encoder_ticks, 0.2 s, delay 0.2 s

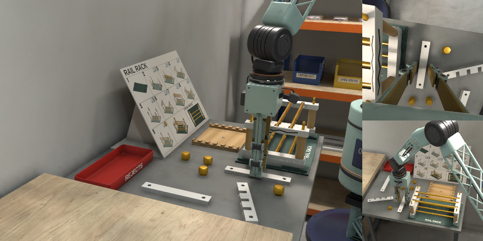R joints 7 39 103 0 39 62, 794 -93 839, 0 0 -100, 93 36 0, 42. Torso joints 14. Base. Camera 1700 452 1316, -69 -65 -32, -69 72 3
2127,2492,3216,2049,2486,2750,42,14,0,0,2048

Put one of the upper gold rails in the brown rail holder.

2131,2432,3205,2045,2556,2626,27,14,0,0,2048
